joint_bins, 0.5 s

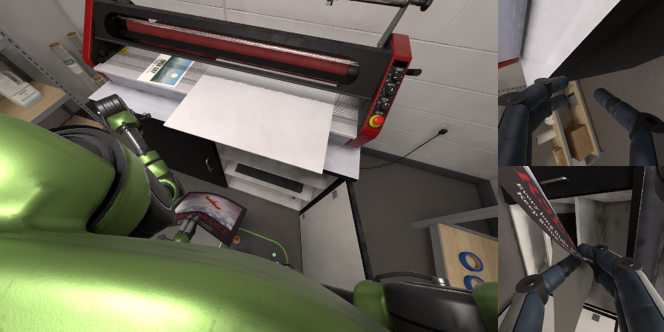R joints -103 17 90 -26 -109 90, 142 268 819, 90 9 -43, 43 4 90, 0, tips 0 -7 146, 12 5 147, -12 6 148. L joints 56 24 99 1 -110 -4, 443 735 892, 49 62 -61, -38 -48 -79, 30, tips 0 24 145, 12 -23 147, -12 -23 147. Torso joints 519. Camera 92 25 1506, 44 16 -88, 34 -94 0

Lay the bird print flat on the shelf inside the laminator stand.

128 128 129 128 127 127 0 128 128 128 128 128 128 128 128 128 128 128 129 128 127 128 59 128 128 128 128 128 128 128 128 128 124
